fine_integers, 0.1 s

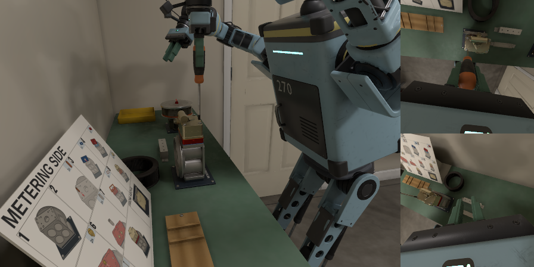R 466 -281 1214, 54 35 -76, 54 -84 0, 20. L 410 21 1218, 1 -1 -100, -12 -99 1, 29. Base. Camera 556 735 1276, -19 -92 -35, -98 21 -3
46625,-28140,121378,-26695,-7807,-9779,1953,40983,2087,121840,31224,-1860,206,2888,0,0,0

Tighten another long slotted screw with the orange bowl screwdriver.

46620,-28171,121255,-26708,-7802,-9741,1953,40985,2079,121540,31334,-200,166,1111,10,6,-1
